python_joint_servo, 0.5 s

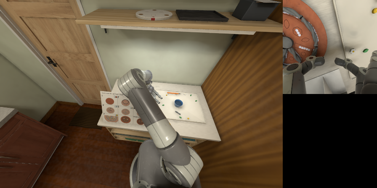R joints -48 58 -44 91 20 63 88, 619 145 913, -6 -14 -99, -38 -91 15, 27, tips 0 -27 158, 30 125 157, 0 24 160, -30 122 160. Torso joints 839. Base. Camera 16 164 1702, 63 6 -77, 10 -100 0
arm.servo_j([-0.832, 1.007, -0.769, 1.584, 0.357, 1.102, 1.528])
arm.gripper.move(0.027)
arm.move_thumb(0.000, -0.027, 0.158)
arm.move_index(0.030, 0.125, 0.157)
arm.move_middle(0.000, 0.024, 0.160)
arm.move_ring(-0.030, 0.122, 0.160)
torso.move(0.839)
base.move(0.000, 0.000, 0.000)

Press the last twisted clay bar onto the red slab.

arm.servo_j([-0.688, 0.811, -0.695, 1.926, 0.368, 0.752, 1.102])
arm.move_thumb(0.000, -0.026, 0.158)
arm.move_index(0.030, 0.124, 0.157)
arm.move_ring(-0.030, 0.125, 0.157)
